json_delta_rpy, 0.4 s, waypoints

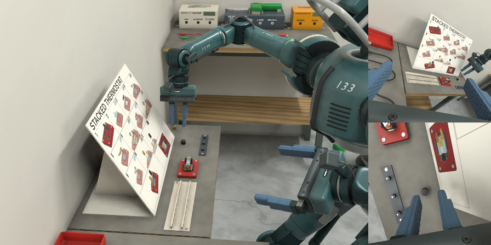R 446 -327 80, 7 19 -98, 93 -37 0, 26. L 414 292 269, 60 -77 -23, -67 -64 37, 110. Base. Camera 757 943 754, -22 -86 -46, -96 26 -2

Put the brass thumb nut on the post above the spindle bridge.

{"right": {"position": {"x": -7.6, "y": -86.3, "z": -28.8}, "rotation": {"roll": -9.5, "pitch": 3.5, "yaw": -0.2}}, "left": {"position": {"x": 0.1, "y": 0.0, "z": -0.1}}}
